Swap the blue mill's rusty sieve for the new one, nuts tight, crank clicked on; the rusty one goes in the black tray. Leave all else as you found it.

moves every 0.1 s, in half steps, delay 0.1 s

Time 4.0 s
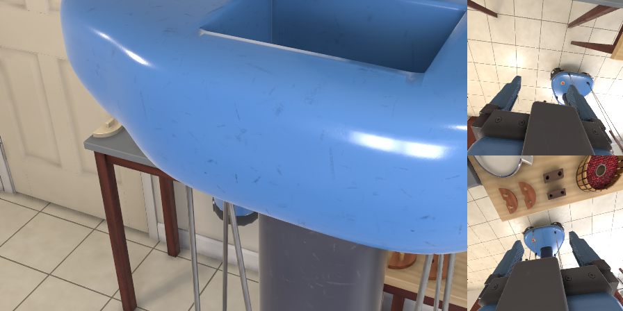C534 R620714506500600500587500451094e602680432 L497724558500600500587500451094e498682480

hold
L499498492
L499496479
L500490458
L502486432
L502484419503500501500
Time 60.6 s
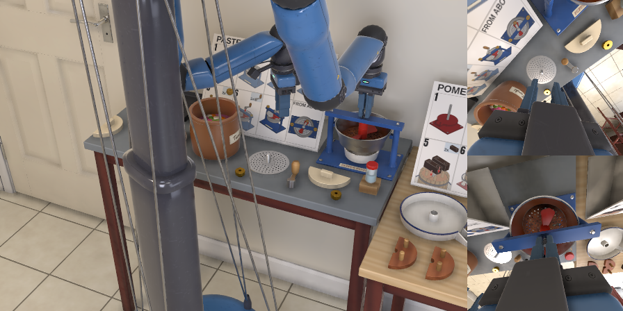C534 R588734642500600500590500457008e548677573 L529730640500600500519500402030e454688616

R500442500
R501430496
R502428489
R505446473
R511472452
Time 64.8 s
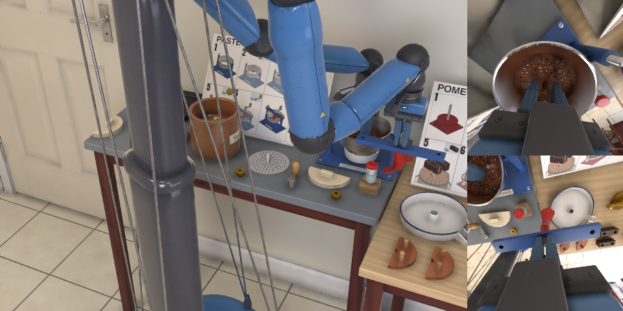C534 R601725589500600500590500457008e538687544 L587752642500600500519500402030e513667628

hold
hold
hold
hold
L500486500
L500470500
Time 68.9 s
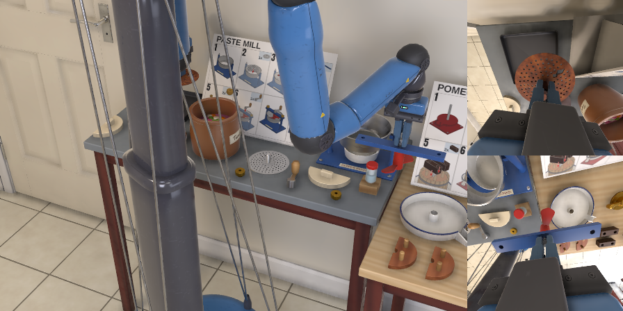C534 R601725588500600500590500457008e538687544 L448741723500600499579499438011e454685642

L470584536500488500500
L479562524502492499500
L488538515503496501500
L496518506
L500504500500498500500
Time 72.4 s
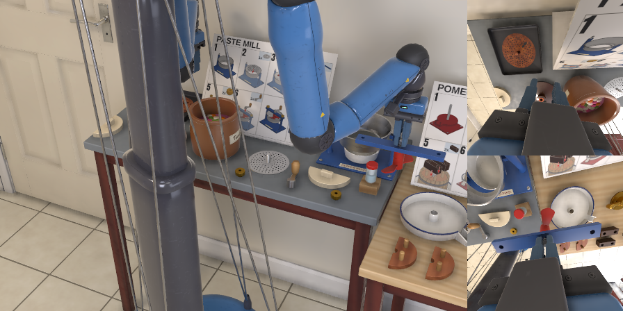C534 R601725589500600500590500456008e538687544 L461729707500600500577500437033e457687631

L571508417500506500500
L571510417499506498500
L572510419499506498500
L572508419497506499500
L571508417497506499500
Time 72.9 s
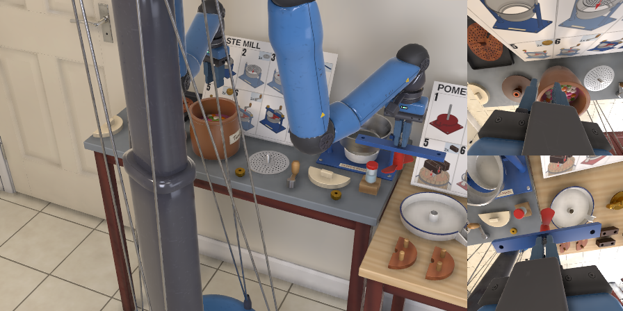C534 R601725588500600500590500456008e538687544 L479731687499600501574501433033e454688612

L571510417499506498500
L572508419499508498500
L572510419499508498500
L570520419499506498500
L566534422499506498500
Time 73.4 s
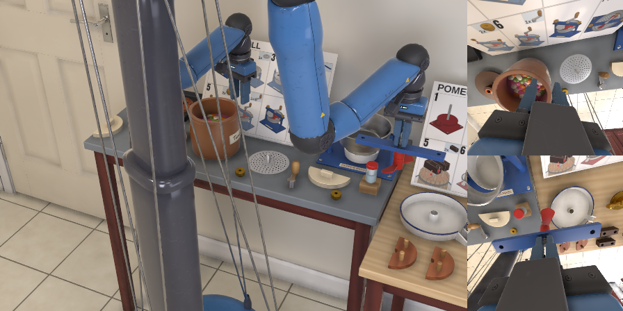C534 R601725588500600500590500457008e538687544 L500733662499600501569501428033e446687605

L561554431497506499500
L553570440497506499500
L546578448499506498500
L540576455499506498500
L529558467
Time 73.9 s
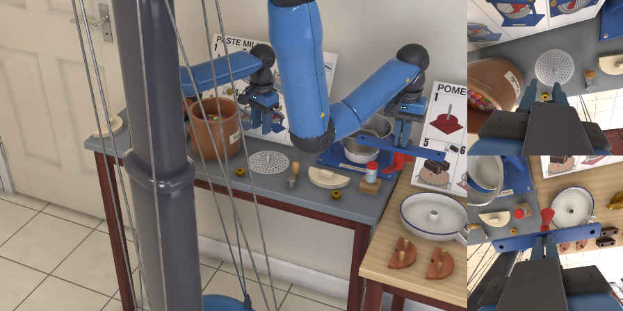C534 R601725589500600500590500457008e538687544 L514748646499600501565501424033e443687610

L518536479499502498500
L509518490499502498500
hold
hold
hold
L501512497
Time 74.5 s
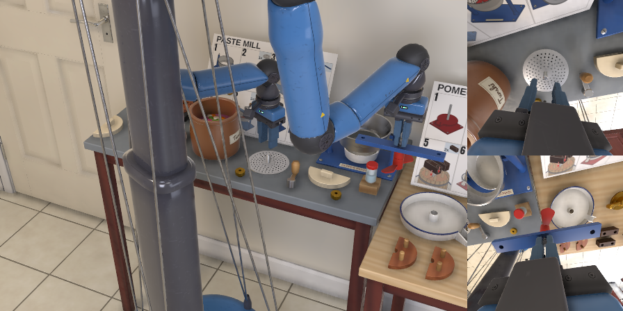C534 R601725588500600500590500457008e538687544 L518757641500600500563500423033e444687613

L501526497
L504546499
L504558499
L502550499
L498532501
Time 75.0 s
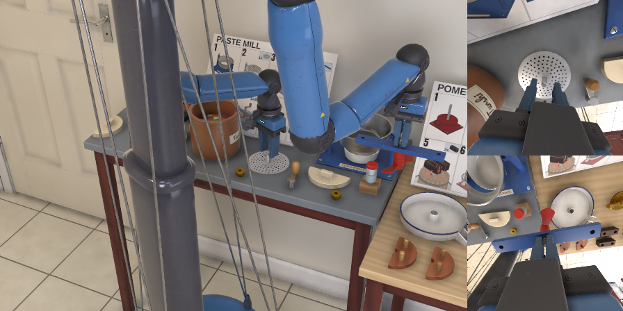C534 R601725588500600500590500456008e538687544 L519765641500600500563500423033e447688614

L498514501
hold
hold
L499500498500500500467
hold
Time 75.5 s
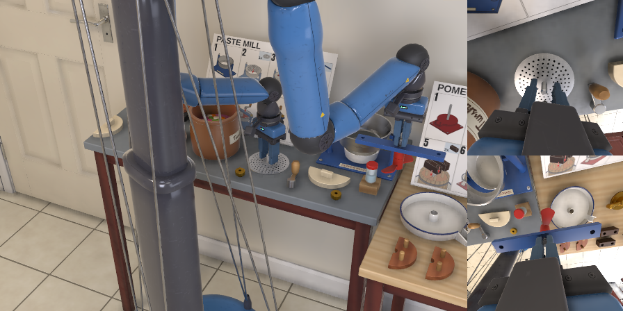C534 R601725588500600500590500457008e538687544 L519771641500600500563500423033e448688614

L500500500
hold
hold
hold
hold
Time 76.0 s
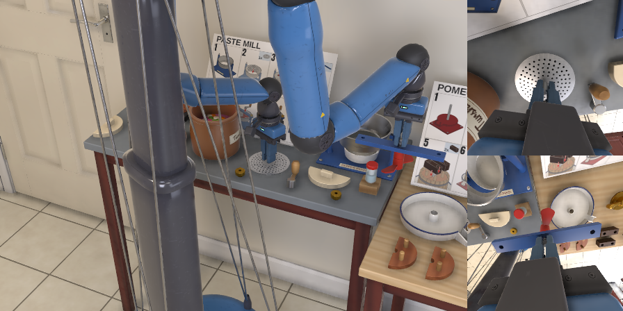C534 R601725588500600500590500457008e538687544 L519771641500600500563500423011e448688614

hold
L500486500
L502468499
L508440499500502500500
L515418501500504500500
L532410502500508500500
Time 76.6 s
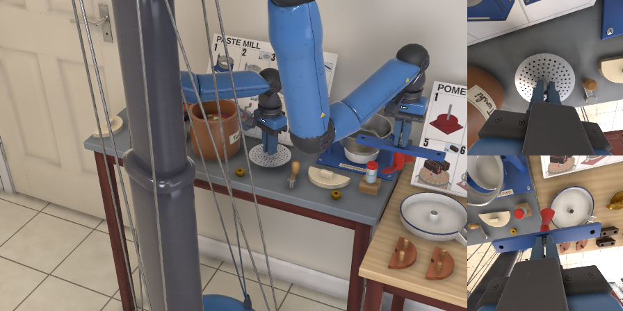C534 R601725589500600500590500456008e538687544 L520762641500600500563500422011e446688614

L547412501500512500500
L562416502498514501500
L568420502498516501500
L573422503500518500500
L575424502500518500500
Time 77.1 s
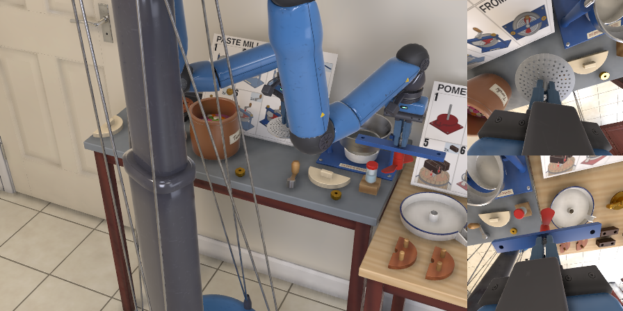C534 R601725588500600500590500456008e538687544 L533740641500600500554500416011e457688617

L580434500500518500500
L587448502500518500500
L596468501500518500500
L602486503500518500500
L604496502500518500500
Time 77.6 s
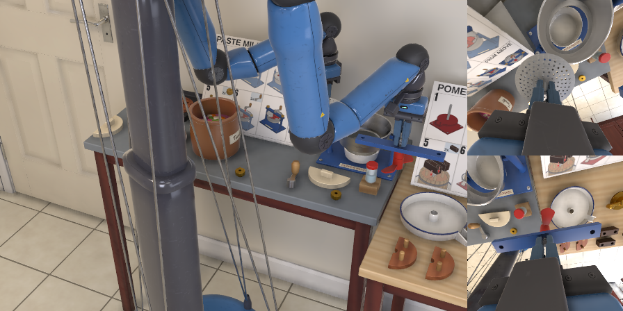C534 R601725588500600500590500457008e538687544 L560725641500600500537500407011e481684623

L602500503499516498500
L594512504501516497500
L579526503501516497500
L553544501499514498500
L530556500499508498500
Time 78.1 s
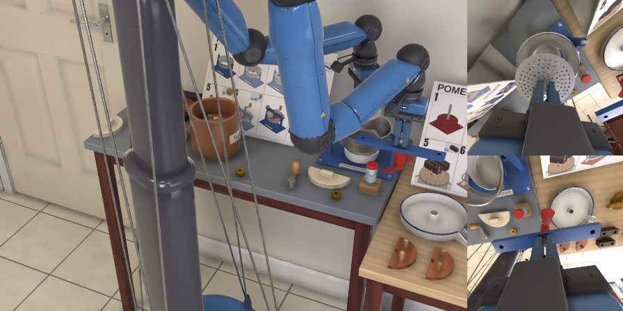C534 R601725589500600500590500457008e538687544 L585729642499600500521500402011e505673627

L511552501501504497500
L500536500
L497520499
L498506501
hold
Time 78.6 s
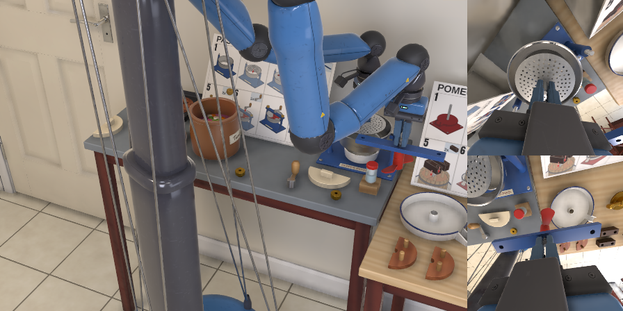C534 R601725589500600500590500457008e538687544 L588739642500600500518500402011e509670627

hold
L497514499
L497530499
L500546500
L500554500
L500542500
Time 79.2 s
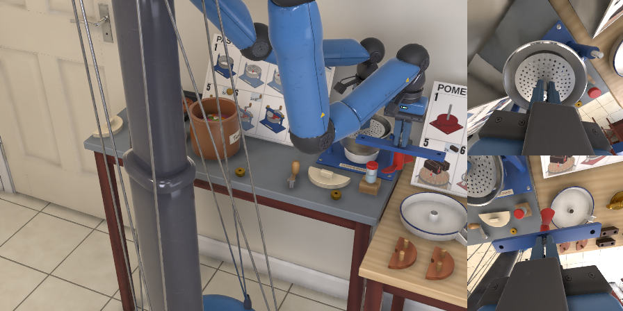C534 R601725589500600500590500456008e538687544 L587744642500600500519500402011e511669627

L500524500500500500519
L500510500
hold
hold
hold
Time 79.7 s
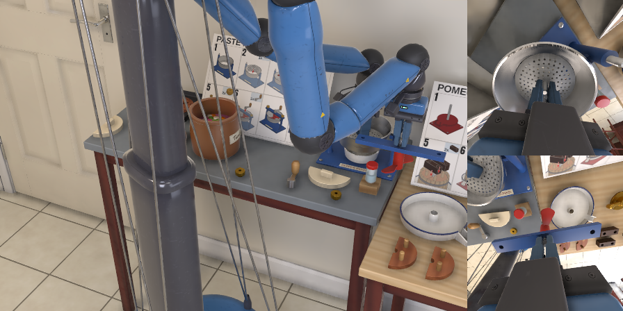C534 R601725588500600500590500457008e538687544 L587752642500600500519500402021e514667628

hold
hold
hold
L500484500
L500464500
L498440501
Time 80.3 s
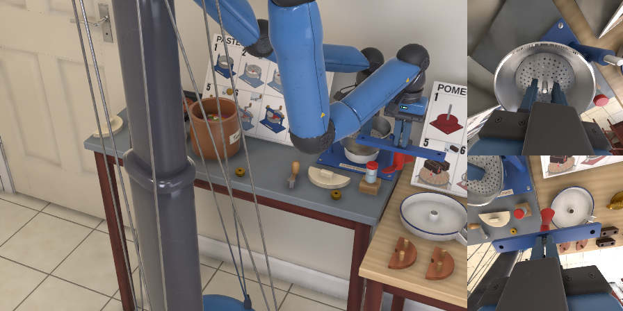C534 R601725589500600500590500457008e538687544 L588750642500600500519500402030e513668628

L496424499500500500514
L480430496500496500500
L461442492498492501500
L434450487498488501500
L412458484501484502500
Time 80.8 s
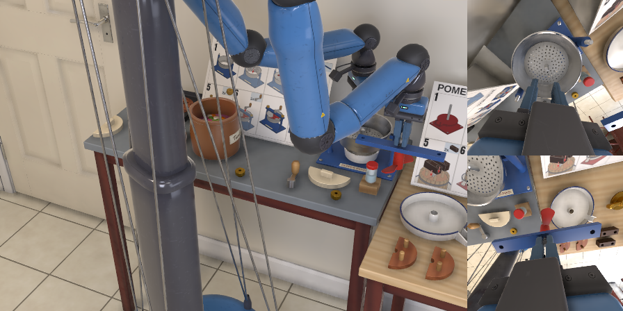C534 R601725588500600500590500456008e538687544 L582732641501600500523500403035e504674626

L398480480501484502500
R496496501 L395504479500484500500
R496494512 L396524481498484501500
R493492528 L397538482499484503500
R486486553 L399544482501482502500
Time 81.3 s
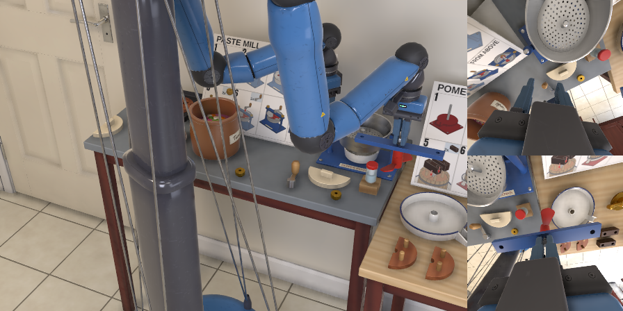C534 R600724590500600500590500457008e538687544 L554732636501600500537499407044e479685622

R482480576 L401546481501482502500
R478476590 L401546481500484500500
R475476595 L401546483500484500500
R474478598 L401546483498484501500
R475478599 L401544481498484501500
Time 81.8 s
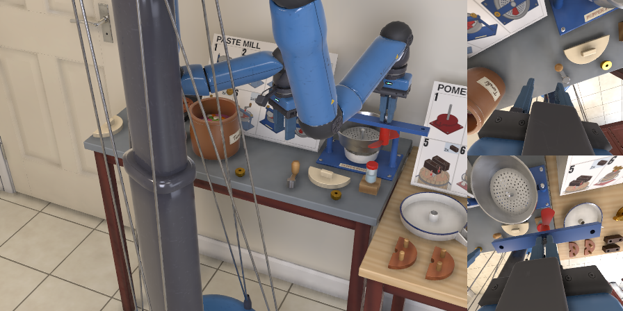C534 R596720610500600499590499456008e543684554 L530743632500600500550500414044e451688616

R477480599 L401544481500484500500
R477484594 L405544482500484500500
R481492580 L414542483500486500500
R485504562 L430538486500488500500
R490528539 L457536491500492500500
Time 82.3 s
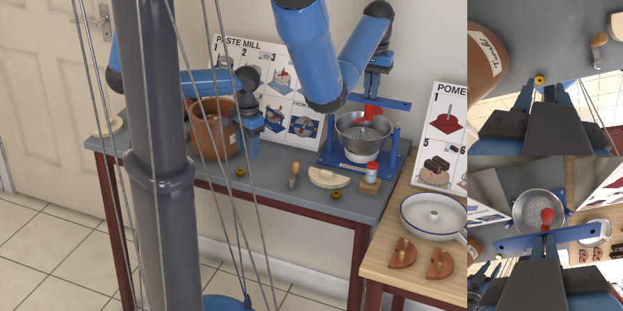C534 R589716636500600499590500456008e548677571 L503755627500600500563500422044e426683611

R496546518 L481530494
R500544506 L495518498
R501532502
R500516500
R499504498 L497498499
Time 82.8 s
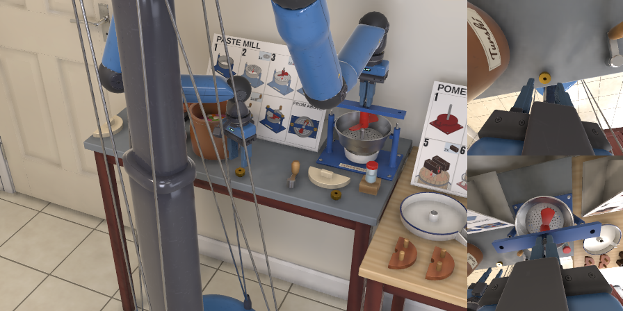C534 R588726642500600500590500456008e548676574 L497762626500600500566500424044e422681610

hold
hold
L500500500
hold
hold
R499506498500502500500
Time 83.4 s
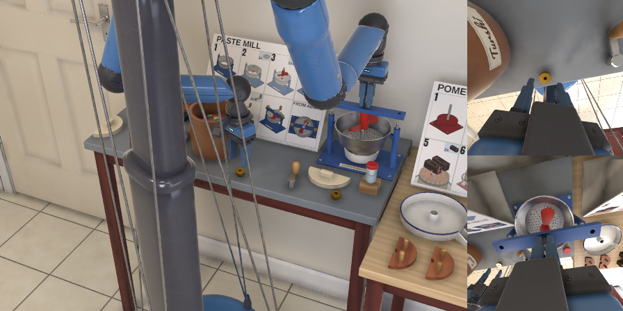C534 R588727642500600500590500456008e548676574 L497762626500600500566500424044e422681610

R499514498500504500500
R497520499
R497520499
R499522498
R500522500
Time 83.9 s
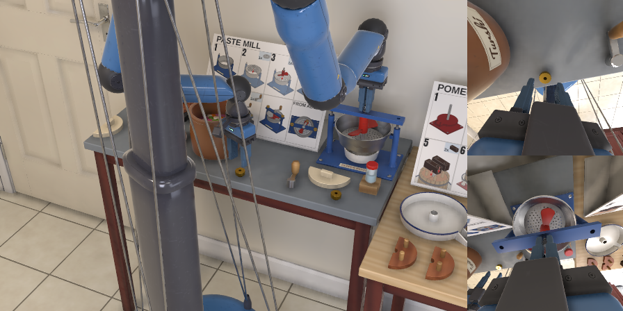C534 R588730642500600500589500455008e548677573 L497762626500600500566500424044e422681610

R500520500
R500516500
R499508498
hold
R500500500
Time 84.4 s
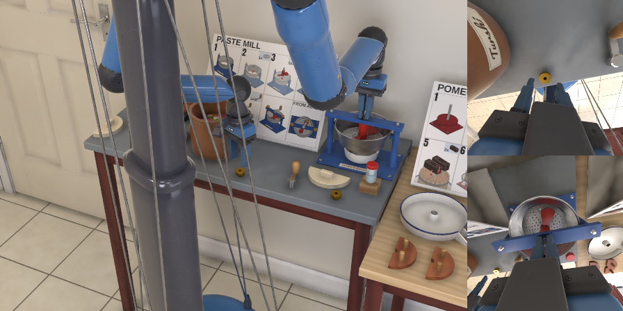C534 R588736642500600500589500455008e548677573 L497762626500600500566500424044e422681610

R500500500
R500502500500500500521
hold
hold
hold
hold
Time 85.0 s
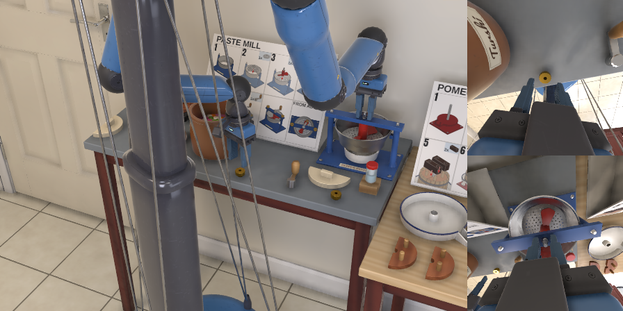C534 R588736642500600500589500455029e548677573 L497762626500600500566500424044e422681610

hold
R500496500
R500486500
R499472498500498500500
R496460493500496500500
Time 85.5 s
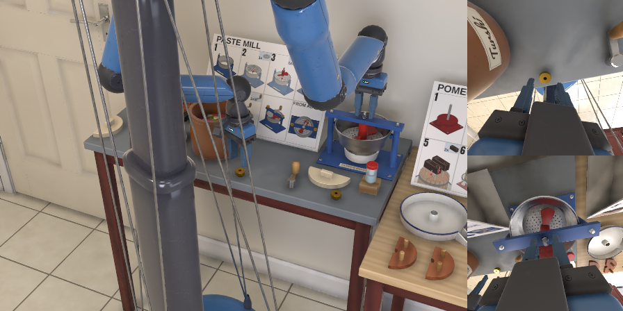C534 R588734642500600500589500455029e548677573 L497762626500600500566500424044e422681610

R493456486500494500514
R484472472500490500500
R476492453500484500500
R467510433498480501500
R460524421500476500500
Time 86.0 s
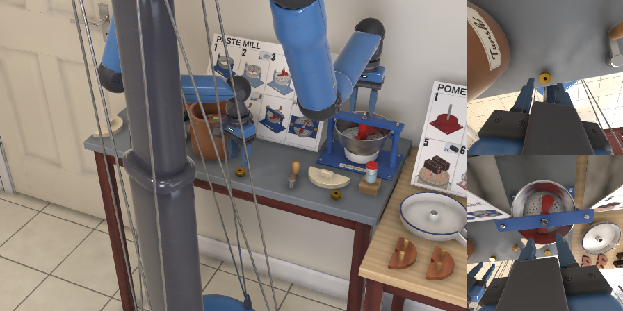C534 R584727636500600500593500463042e544680567 L497762626500600500566499424044e422681610

R458538419500474500500
R459548423498474501500
R463556428498474501500
R464564432500474500500
R466570438500474500500
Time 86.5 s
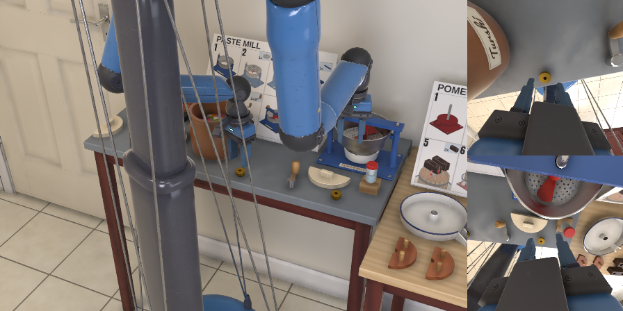C534 R573738614500600500599500486043e532687546 L497762626500600500566500424044e422681610

R469572441500474500500
R473572446500476500500
R475564451500478500500
R482548466500484500500
R488528479500490500500
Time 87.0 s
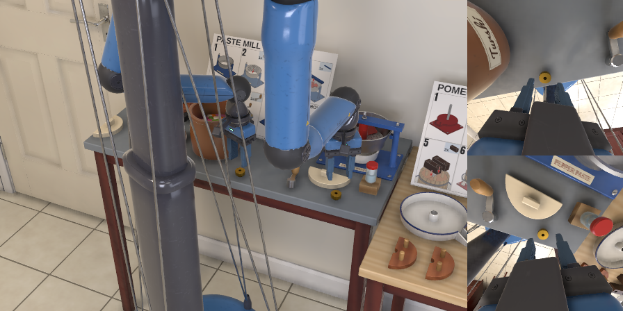C534 R565759598500600500599500512043e523688531 L497762626500600500566500424044e422681610

R495512491
R499504498
hold
hold
R500508500 L500510500
R500520500 L502522499
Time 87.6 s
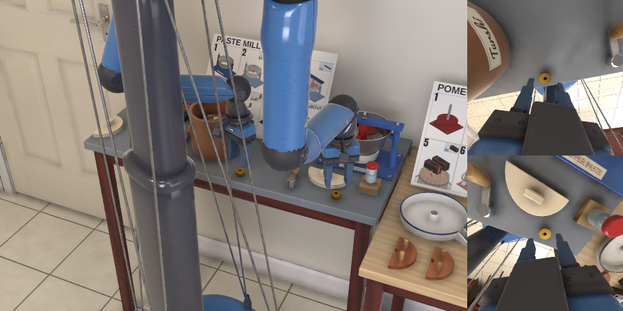C534 R564762596500600500599500515043e522688529 L497762626500600500566500424044e422681610

R503538501 L503536501
R503548501 L503548501
R500542500 L501542502
R500526500 L500526500
R500512500 L500512500
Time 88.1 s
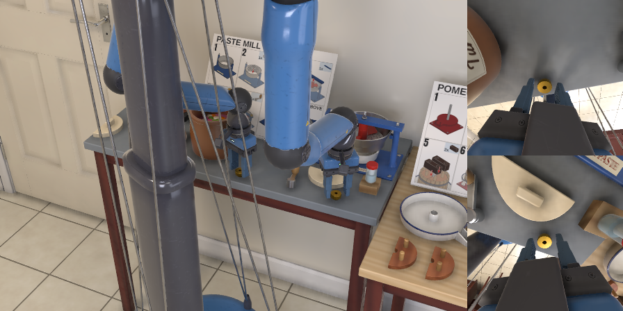C534 R564771596500600500599500515043e524688532 L498771626500600500566500424044e425683610

hold
hold
R500498500500500500460 L500498500500500500460
R500500500500500500460 L500500500500500500460
R500500500500500500460 L500500500500500500460
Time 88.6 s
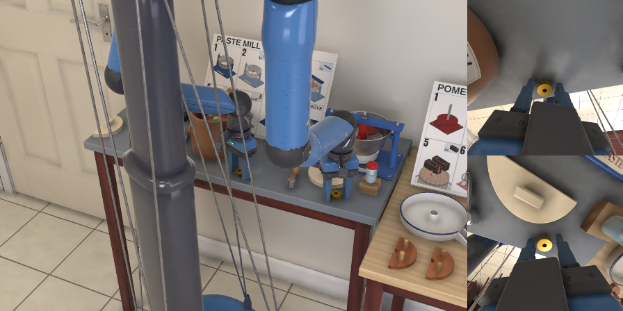C534 R564773596500600500599500515043e524688532 L498773626500600500565500424044e426683610

R500500500500500500463
hold
L500500500500500500470
hold
hold
hold
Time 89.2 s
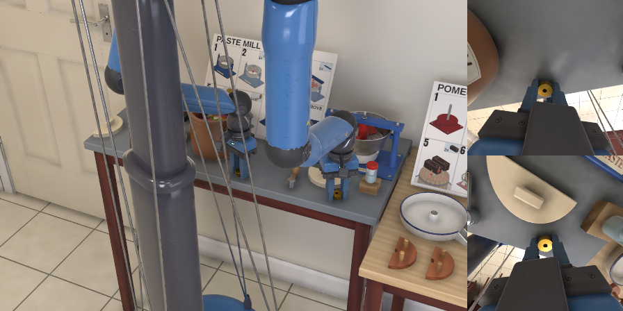C534 R564773596500600500599500515029e524688532 L498773626500600500565500424029e426683610

hold
R500486500 L500486500
R501468502 L502468499500498500500
R506442504500498500500 L510442503500496500500
R514420510500496500500 L522422507501492502500
R529414522500490500500 L542420517501482502500
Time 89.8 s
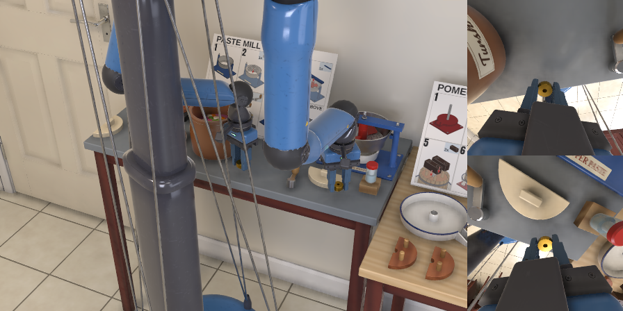C534 R565764597501600500599499516029e523688531 L499764626500600500567499426029e424682610

R543418534498486501500 L564428527500476500500
R555424545498482501500 L581440532500470500500
R561430549500482500500 L588448535500468500500
R564434552500482500500 L588452535500466500500
R566438551500480500500 L588452534500466500500
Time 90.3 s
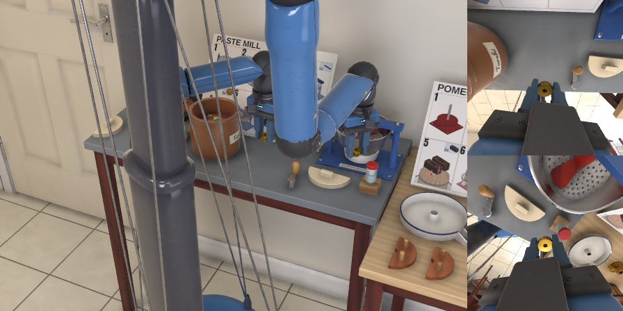C534 R578742607500600500595500530029e530688541 L519746634500600500584500446029e439686612

R569442553500480500500 L586450534500468500500
R569448555500482500500 L586450534500468500500
R567456553500482500500 L586452534500466500500
R564464550500484500500 L586452534500466500500
R560476547500486500500 L583458533500470500500
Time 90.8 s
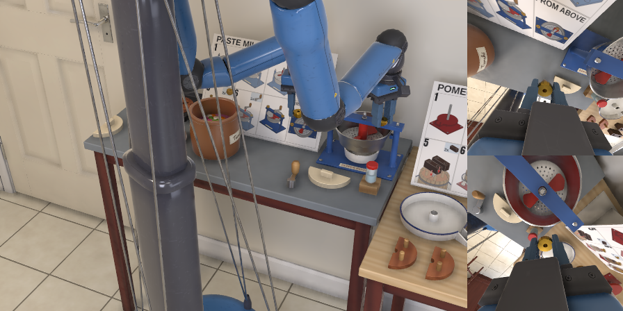C534 R597728622500600500588500547029e546682559 L542733644500600500597500476029e465688620

R555486545499486498500 L578464530502472499500
R543498534501490497500 L570474527502474499500
R529508522502494499500 L563484525499478498500
R514520510502496499500 L549498519499482498500
R503524503 L532510512501488497500
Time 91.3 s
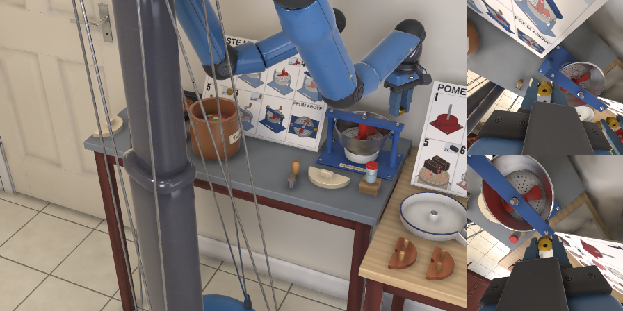C534 R609727631500600500584500555029e557674571 L561726651500600500600500498029e486682627

R498516501 L515520506
L504524501500498500500
L500516500
hold
hold
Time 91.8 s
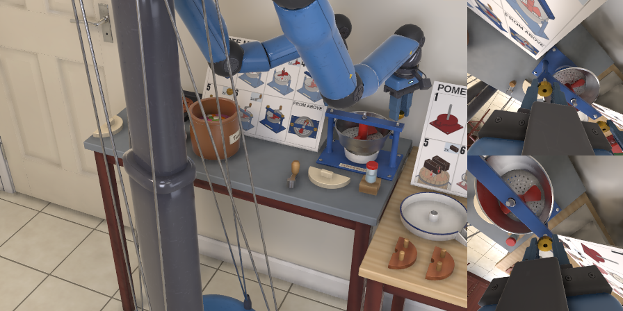C534 R609731632500600500583500555029e557674571 L566731653500600500600500504029e490681628

hold
R499510498 L500510500
R499522498 L498522501
R500522500 L498522501
R500516500 L500516500
R500508500 L499508498
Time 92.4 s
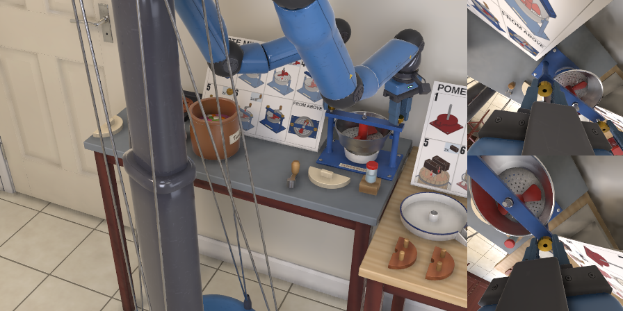C534 R609734631500600500583500555029e557674571 L566734653500600500600500504029e490681628

hold
hold
R500504500500542500500 L499504498500542500500
R500504500500584500500 L499504498500586500500
R500504500500600500500 L499504498500600500500
